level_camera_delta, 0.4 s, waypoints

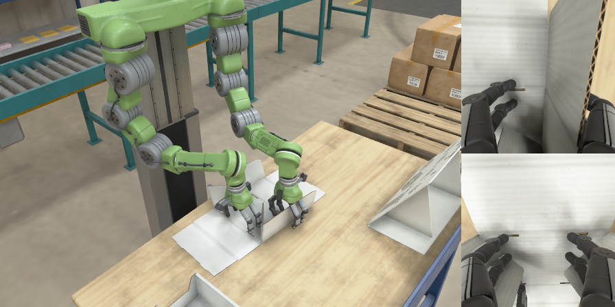R -9 994 1032, 9 99 8, -67 0 75, 95, tips 18 -55 147, 18 55 147, -18 55 146, -18 -55 147. L 145 1002 1045, 2 100 -2, 66 -3 -75, 71, tips 18 43 145, 18 -44 145, -18 -43 145, -18 43 145. Base. Camera 1839, -3 57 82, 100 5 0

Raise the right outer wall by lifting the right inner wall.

R425489447494519509473t500509500i500480489m500480489r500520489 L498513504498500498501t500500500i500499501m500496502r500500500 B500500500
